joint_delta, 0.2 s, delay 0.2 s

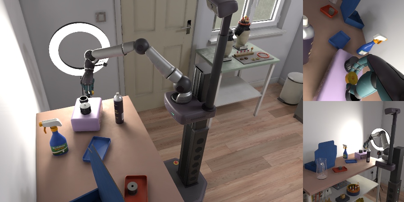R joints 41 52 14 54 26 78 -100, 608 -238 1202, 0 0 -100, 47 88 0, 28, tips 15 25 124, 24 68 125, 6 69 125, -10 43 56, -22 42 51. Torso joints 873. Base. Camera 736 1144 2120, -30 -75 -59, -93 36 2

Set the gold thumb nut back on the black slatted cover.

R395605523293451647476485t503528490i498486496m500486495r500500500l501500501 B500500500
